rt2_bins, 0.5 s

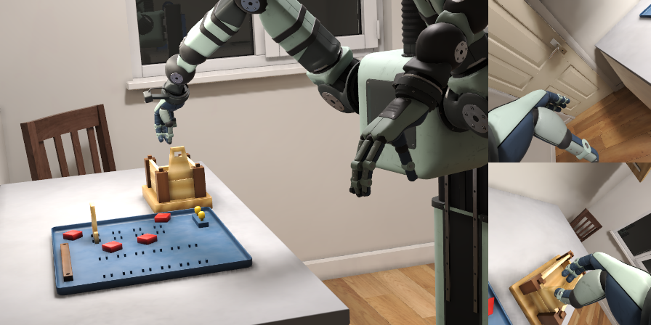R 353 -572 189, -1 -2 -100, -7 -100 2, 20, tips 12 23 104, 20 56 105, 6 55 105, -8 34 55. L 437 352 266, 0 0 -100, -100 0 0, 81, tips 13 10 103, 18 -89 104, 3 -89 105, -11 -90 102. Base. Camera 1144 1218 554, -48 -85 -22, -86 50 -7

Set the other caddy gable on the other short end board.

0 201 147 130 129 127 226 192 128 128 128 128 128 128 128 128 128 128 128 128 128 128 128 128 128 128 0 128 128 128 128 128 128 128 128 128 128 128 128 128 128 128
